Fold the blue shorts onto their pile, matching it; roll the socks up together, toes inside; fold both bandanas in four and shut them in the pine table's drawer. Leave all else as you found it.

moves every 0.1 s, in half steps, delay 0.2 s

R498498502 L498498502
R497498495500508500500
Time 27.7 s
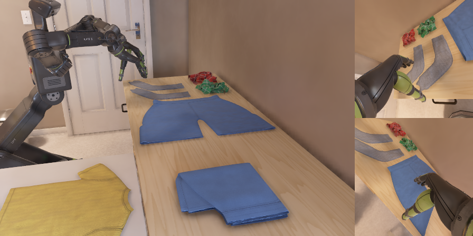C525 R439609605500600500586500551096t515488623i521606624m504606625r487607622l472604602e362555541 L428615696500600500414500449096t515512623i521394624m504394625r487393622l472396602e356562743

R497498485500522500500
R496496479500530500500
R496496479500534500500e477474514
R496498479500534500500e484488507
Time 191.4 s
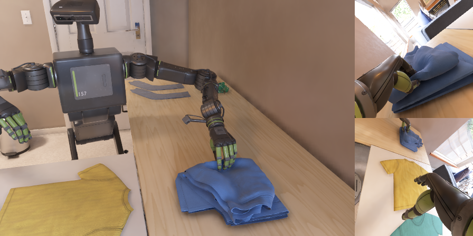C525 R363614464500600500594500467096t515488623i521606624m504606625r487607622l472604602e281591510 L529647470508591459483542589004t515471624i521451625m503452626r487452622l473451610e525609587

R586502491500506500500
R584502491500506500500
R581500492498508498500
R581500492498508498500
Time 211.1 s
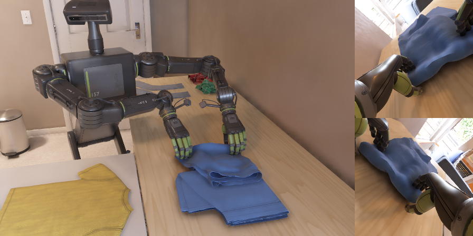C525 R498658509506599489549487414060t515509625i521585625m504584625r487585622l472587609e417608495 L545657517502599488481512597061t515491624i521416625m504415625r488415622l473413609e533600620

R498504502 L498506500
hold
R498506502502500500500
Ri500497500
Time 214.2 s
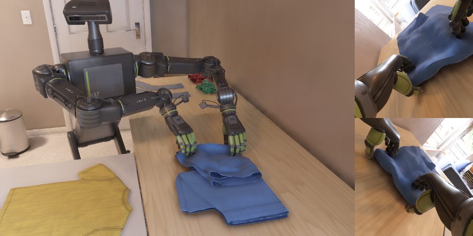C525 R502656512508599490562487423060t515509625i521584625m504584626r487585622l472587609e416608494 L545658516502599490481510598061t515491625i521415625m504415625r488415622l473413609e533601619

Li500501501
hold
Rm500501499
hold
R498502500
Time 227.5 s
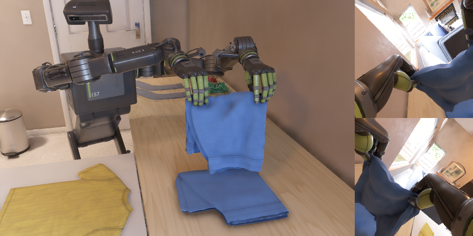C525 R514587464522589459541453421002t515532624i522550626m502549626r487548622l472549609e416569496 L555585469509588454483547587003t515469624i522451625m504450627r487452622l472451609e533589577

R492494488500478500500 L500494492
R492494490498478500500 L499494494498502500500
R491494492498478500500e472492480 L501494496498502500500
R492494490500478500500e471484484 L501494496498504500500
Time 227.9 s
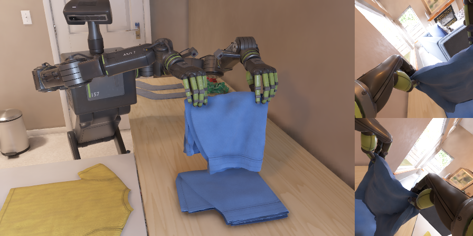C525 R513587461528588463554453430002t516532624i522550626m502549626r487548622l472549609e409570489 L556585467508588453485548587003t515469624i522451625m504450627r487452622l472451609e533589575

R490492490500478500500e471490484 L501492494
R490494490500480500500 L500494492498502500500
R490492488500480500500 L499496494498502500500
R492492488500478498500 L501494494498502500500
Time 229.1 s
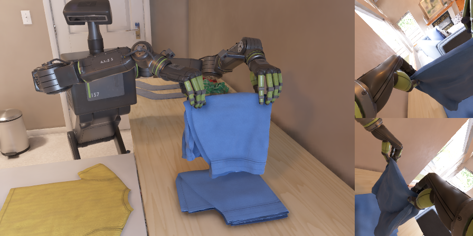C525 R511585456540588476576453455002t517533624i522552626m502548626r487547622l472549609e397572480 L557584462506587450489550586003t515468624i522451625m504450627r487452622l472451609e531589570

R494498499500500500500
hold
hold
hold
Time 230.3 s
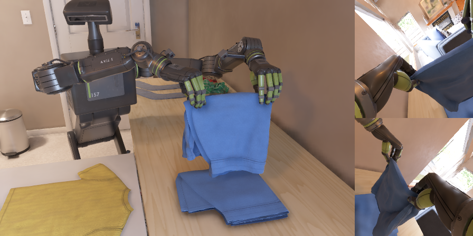C525 R511585456541588476576453455002t517533624i522552626m502548626r487547622l472549609e397572480 L557584462506587450489550586003t515469624i522451625m504450627r487452622l472451609e531589570

hold
hold
hold
hold
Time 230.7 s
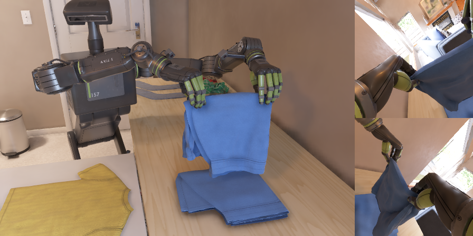C525 R511585456541588476576453455002t517533624i522552626m502548626r487547622l472549609e397572480 L557584462506587450489550586003t515469624i522451625m504450627r487452622l472451609e531589570

hold
hold
hold
hold
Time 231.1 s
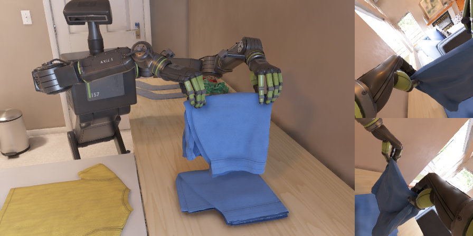C525 R511585456541588476576453455002t517533624i522552626m502548626r487547622l472549609e397572480 L557584462506587450489550586003t515469624i522451625m504450627r487452622l472451609e531589570

hold
R490500488495504505500 L496500491496500499500
R487502475490508510500 L490502478494500499500
R486502469489510512500 L488504471492498498500
R486502469489510512500 L488502469492498498500
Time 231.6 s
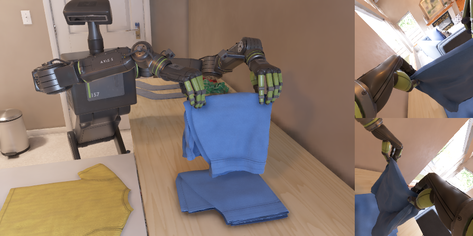C525 R511585455539588475576453455002t517533624i522552626m502548626r487547622l472549609e397571480 L557584462506586450489551585003t515468624i522451625m504450627r487452622l472451609e531589570

R486502470489510512500 L488502471490498498500
R486502470487510512500 L488500471490498498500
R486502470487510512500 L488500471492498498500
R486502470489510512500 L488502471492498498500
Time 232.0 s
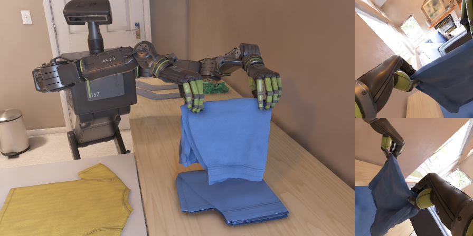C525 R509586448530589466577456453002t517533624i522552626m502548626r487547622l472549609e400570482 L555585454508583445489556582003t515468624i522451625m504450627r487452622l472451609e529591566

R486502469489510512500 L488502471492498498500
R486502469487510512500 L488502471490498498500
R486502470487512512500 L487500473490498498500
R486502470489512512500 L487502473492498498500
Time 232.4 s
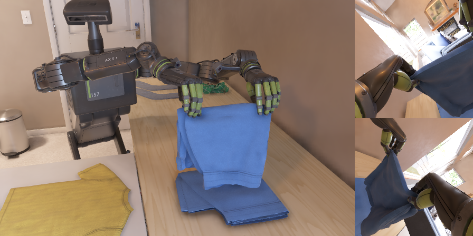C525 R507587441520588457577458452002t517533624i522552626m502548626r487547622l472549609e402569484 L552586447509580440488560579003t515468624i522451625m504450627r487452622l472451609e527592562

R486504469489510512500 L486502470492498498500
R488504471489510512500 L487502473492500498500
R490500481 L491500484494500499500
R493498494495504503500
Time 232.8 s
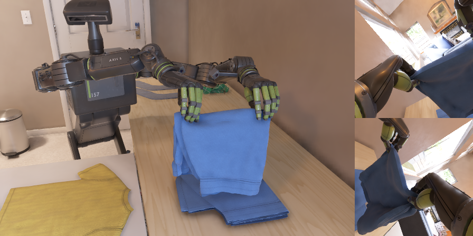C525 R505588434510585449577461450002t517533624i522552626m502548626r487547622l472549609e406569487 L550587441510576436488565575003t515468624i522450625m504450627r487452622l472451609e525594558

R492496500
hold
hold
hold
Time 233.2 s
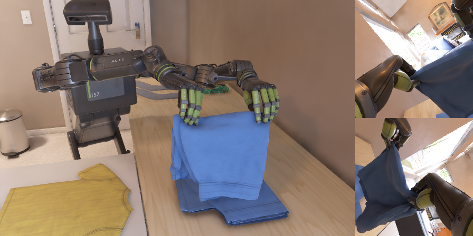C525 R504589432506584446577461449002t517533624i522552626m502548626r487547622l472549609e408569488 L549587438511574434488567573003t515468624i522450625m504450627r487452622l472451609e524595556

hold
hold
hold
hold
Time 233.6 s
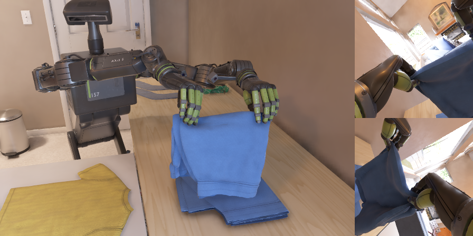C525 R504588432506584446577461449002t517533624i522552626m502548626r487547622l472549609e407569488 L549588438511574434488567573003t515468624i522450625m504450627r487452622l472451609e524595556

hold
hold
hold
hold
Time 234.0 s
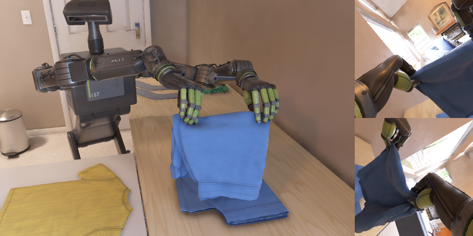C525 R504588432506584445577461449002t517533624i522552626m502548626r487547622l472549609e407569488 L549588438511574434488567573003t515468624i522450625m504450627r487452622l472451609e524595556

hold
hold
hold
hold
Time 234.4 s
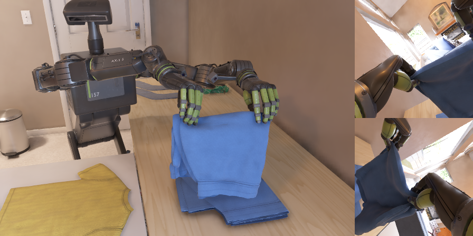C525 R504588432506584446577461449002t517533624i522552626m502548626r487547622l472549609e407569488 L549588438511574434488567573003t515468624i522450625m504450627r487452622l472451609e524595556

hold
hold
hold
hold
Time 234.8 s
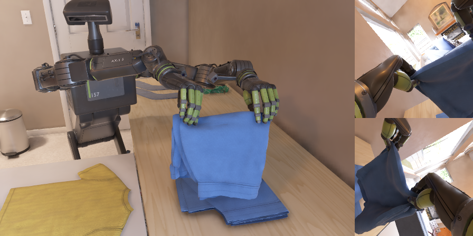C525 R504588432506584445577461449002t517533624i522552626m502548626r487547622l472549609e407569488 L549588438511574434488567573003t515468624i522450625m504450627r487452622l472451609e524595556

hold
hold
hold
hold
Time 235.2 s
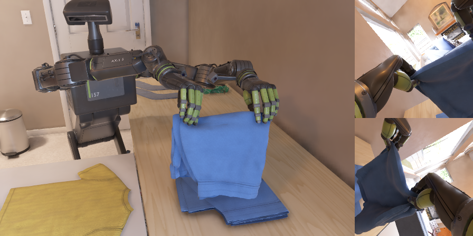C525 R504588432506584446577461449002t517533624i522552626m502548626r487547622l472549609e407569488 L549588438511574434488567573003t515468624i522450625m504450627r487452622l472451609e524595556

hold
hold
hold
hold
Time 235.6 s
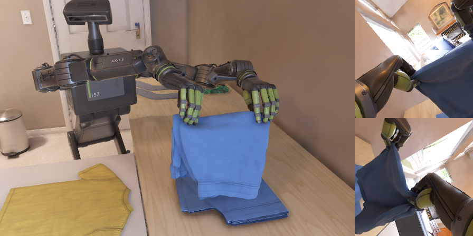C525 R504588432506584445577461449002t517533624i522552626m502548626r487547622l472549609e407569488 L549588438511574434488567573003t515468624i522450625m504450627r487452622l472451609e524595556

hold
hold
hold
hold
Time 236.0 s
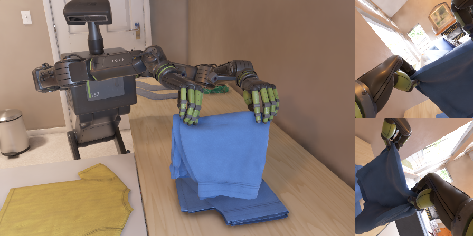C525 R504588432506584446577461449002t517533624i522552626m502548626r487547622l472549609e407569488 L549588438511574434488567573003t515468624i522450625m504450627r487452622l472451609e524595556

hold
hold
hold
hold
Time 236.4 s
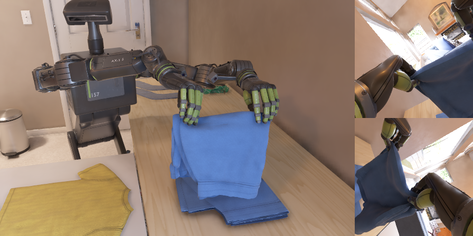C525 R504588432506584445577461449002t517533624i522552626m502548626r487547622l472549609e407569488 L549588438511574434488567573003t515468624i522450625m504450627r487452622l472451609e524595556

R473496513504502501500e476488487 L477492520504498501500
R452494523508502500500e451482471 L454490535510498502500
R441490529509504498500e443482470 L442488543512498502500
R441492530509504498500 L442488543512498502500
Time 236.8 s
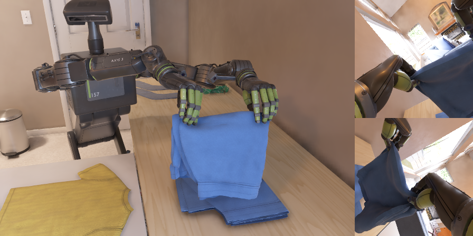C525 R503589433506584446577462449002t517533624i522551626m502548626r487547622l472549609e405568487 L548588439511575435488566574003t515468624i522450625m504450627r487452622l472451609e525595557

R442492531511502498500 L444488543512498502500e515486528
R445492527511502498500 L444490542512498502500
R445494527511504498500 L444490542512498502500
R445494529511504498500 L444492542512498502500
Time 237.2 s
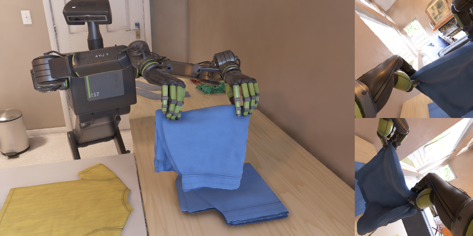C525 R491587439507587452575464445002t517533624i522551626m502548626r487547622l472549609e392565480 L536586448510581442486559579003t515468624i522450625m504450627r487452622l472451609e529593565

R447492530511502498500 L444488542512498502500
R445492529511502498500 L442488541512498502500
R445494527511502498500 L442490541512498502500
R447492528509502498500e456490495 L442490541514498503500
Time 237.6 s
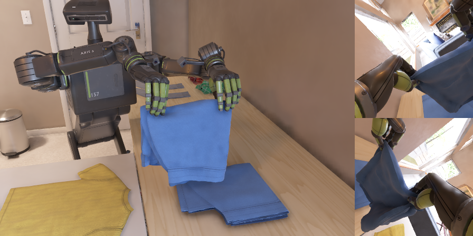C525 R481587445508591459574466441002t517533624i522551626m502548626r487547622l472549609e381564476 L524585457510585449484552584003t515468624i522450625m504450627r487452622l472451609e530591568

R449494528509502498500 L444490542514500503500
R447494528511504498500 L445490540512500502500
R447492530511502498500 L443490539512498502500e500478502
R447492530511502498500 L441490539512498502500
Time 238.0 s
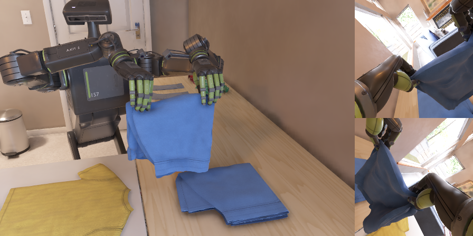C525 R469586452510593466572469438002t517533624i522551626m502548626r487547622l472549609e369563474 L511584466509590458481543588003t515468624i522451625m504450627r487452622l472451609e531588570

R447492528511502498500 L443490539512498502500
R447494528510502500500 L443492539511500504500
R449494528509502498500 L445490540511500504500
R449494528509502498500 L445490540514498503500
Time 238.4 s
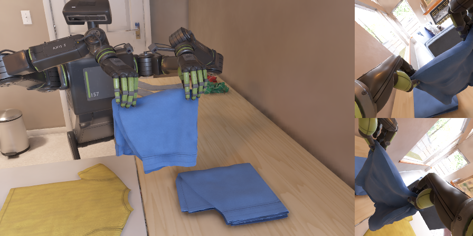C525 R459585457511595472570472435002t517533624i522551626m502548626r487547622l472549609e361563474 L501583474508593464479537591003t515468624i522451625m504450627r487452622l472451609e530584569

R449492530511502498500 L445490540512498502500
R447494530511502498500 L443490539512498502500
R449494528511502498500e456500507 L445490540512498502500
R452494527508502500500e459496510 L449492536512500502500
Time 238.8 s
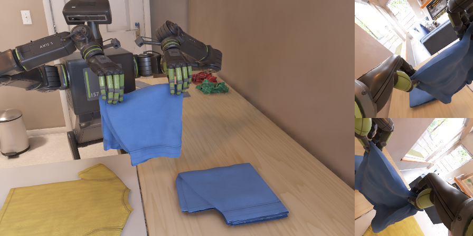C525 R448584463513597479569476432002t517533624i522551626m502548626r487547622l472549609e352563474 L489582482506596472478528593003t515468624i522451625m504450627r487452622l472451609e528580566

R470494518506502501500 L468494524508500502500
hold
R502498500500500500500 L502498502
hold
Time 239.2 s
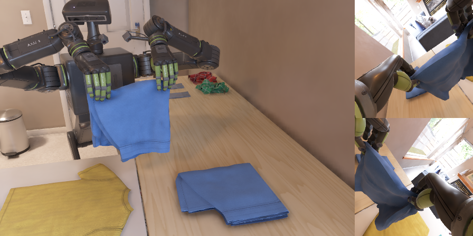C525 R439583469514598484568479429002t517533624i522551626m502548626r487547622l472549609e344563475 L479582489505598479476521595003t515468624i522451625m504450627r487452622l472451609e526576563

hold
R497496504
hold
R499496504
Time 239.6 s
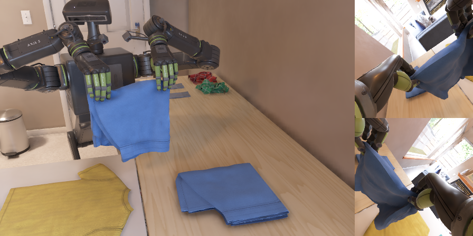C525 R439583468514598485568479429002t517533624i522551626m502548626r487547622l472549609e344564475 L480582489505598480476521595003t515468624i522451625m504450627r487452622l472451609e526576563

R501496504
hold
hold
hold
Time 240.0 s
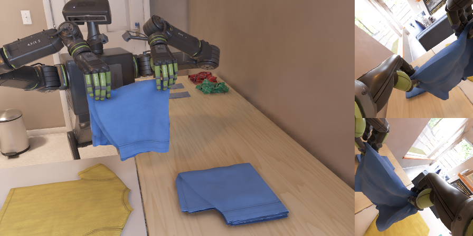C525 R439583469514598484568479430002t517533624i522551626m502548626r487547622l472549609e344563475 L479582490505598480476521595003t515468624i522451625m504450627r487452622l472451609e526576563

hold
B500500501
B498499507
B496499515
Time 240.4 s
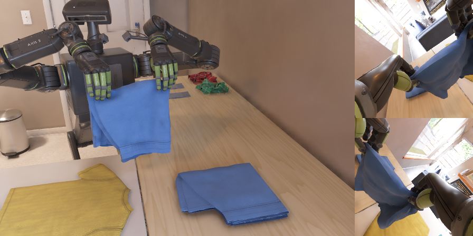C525 R439583469514598484568479429002t517533624i522551626m502548626r487547622l472549609e344563475 L479582490505598480476521595003t515468624i522451625m504450627r487452622l472451609e526576563

B495498523
B493497531
B491496539
B489495547
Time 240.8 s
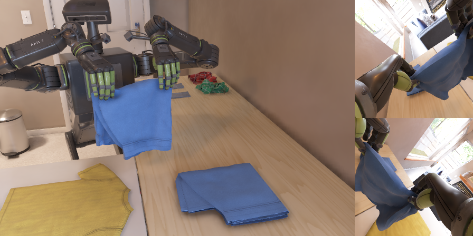C525 R443583471515598485570479432002t517533624i522551626m502548626r487547622l472549609e347563474 L482582493506598480473521594003t515468624i522451625m504450627r487452622l472451609e525576568

B488494553
B486494559
B485494565
B484493570
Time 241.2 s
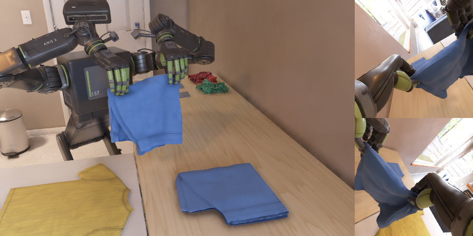C525 R453583480516598487579479442002t517533624i522551626m502548626r487547622l472549609e358563470 L489582508509598481460521589003t515468624i522451625m504450627r487452622l472451609e522576587

B483492574
B483491577
B482491581
B482491582
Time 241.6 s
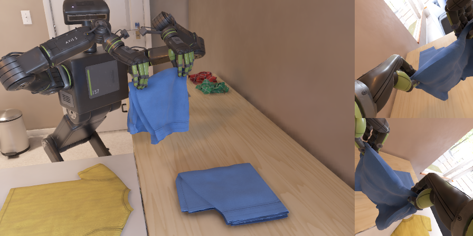C525 R467583497519598491589479460002t517533624i522551626m502548626r487547622l472549609e376563468 L497582531512598483443521579003t515468624i522451625m504450627r487452622l472451609e513576616

B481491584
B481491583
B481491583
B481491583
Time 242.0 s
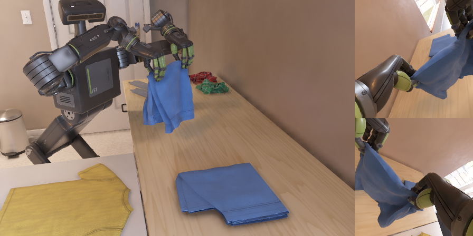C525 R479583520520598496596479483002t518533624i522551626m502548626r487547621l472549609e398563469 L499582560516598487425521563003t515468624i522451625m504450627r487452622l472451609e494576646

B482491580
B483492576
B484492573
B484493569
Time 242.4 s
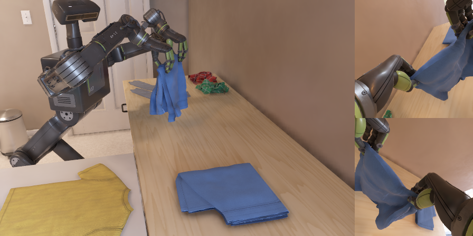C525 R484583545521598501598479507002t518533624i522551626m502548626r487547621l472549609e418563476 L494582589519598491412521543003t514468624i522451625m504450627r487452622l472451609e468576671

B485494563
B487494557
B488494552
B490495545
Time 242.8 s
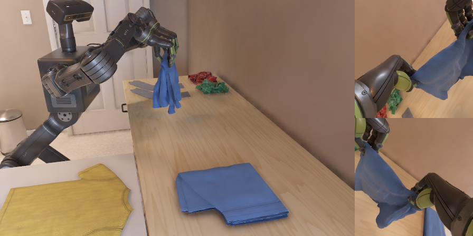C525 R484583567520598505594479527002t518533624i522551626m502548626r487547621l472549609e433563485 L485582612520598495405521524003t514468624i522451625m504450627r487452622l472451609e442576687

B491497538
B493497530
B495498522
B497499513
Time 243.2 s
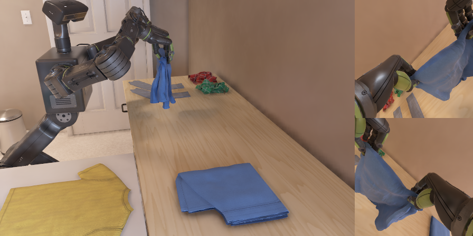C525 R481583581519598508589479540001t518533624i522551626m502548626r487547621l472549609e443563493 L476582625521598498403521510003t514468624i522451625m504450627r487452622l472451609e423576694

B499500505
hold
hold
hold
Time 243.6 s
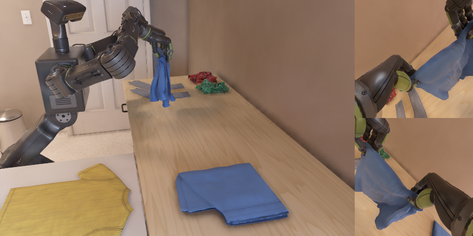C525 R480583585519598509588479544001t518533624i522551626m502548626r487547621l472549609e445563496 L472582630521598499402521506003t514468624i522451625m504450627r487452622l472451609e416576696

hold
hold
hold
hold
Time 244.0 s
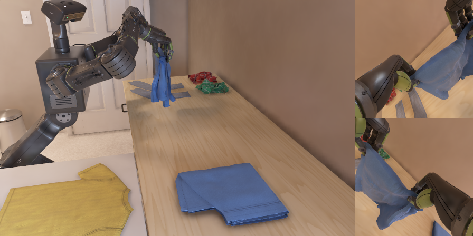C525 R480583585519598509588479543001t518533624i522551626m502548626r487547621l472549609e445563496 L472582630521598499402521506003t514468624i522451625m504450627r487452622l472451609e417576696

hold
hold
hold
hold
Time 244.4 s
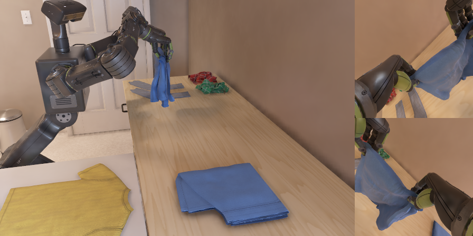C525 R480583585519598509588479543001t518533624i522551626m502548626r487547621l472549609e445563496 L472582630521598499402521506003t514468624i522451625m504450627r487452622l472451609e417576696

hold
hold
hold
hold
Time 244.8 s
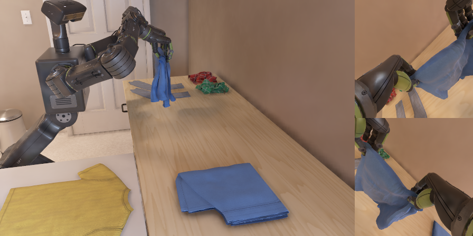C525 R480583585519598509588479543001t518533624i522551626m502548626r487547621l472549609e445563496 L472582630521598499402521506003t514468624i522451625m504450627r487452622l472451609e417576696

hold
hold
hold
hold
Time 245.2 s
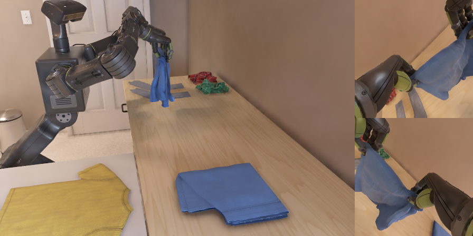C525 R480583585519598509588479543001t518533624i522551626m502548626r487547621l472549609e445563496 L472582630521598499402521506003t514468624i522451625m504450627r487452622l472451609e417576696

hold
hold
hold
hold
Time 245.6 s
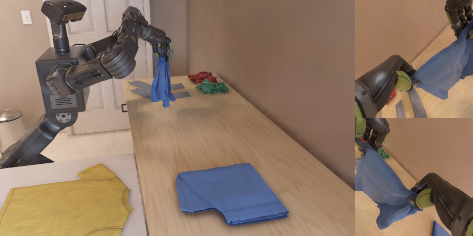C525 R480583585519598509588479544001t518533624i522551626m502548626r487547621l472549609e445563496 L472582630521598499402521506003t514468624i522451625m504450627r487452622l472451609e417576696

hold
R474506497497500505500 L472506496501498506500
R450516494493502513500 L446514493499498514500
R438520493493502515500 L435518490501498516500e491486504
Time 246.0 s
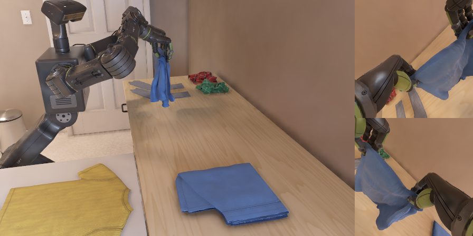C525 R480583585519598509588479544001t518533624i522551626m502548626r487547621l472549609e445563496 L472582630521598499402521506003t514468624i522451625m504450627r487452622l472451609e417576696

R440522494492502517500 L435518490500498518500e484476509
R442524494492502519500 L437520491500496520500e484474507
R446526495490504520500 L442524492499496522500e483470505
R454530495489504524500 L450530494500496529500e485472503
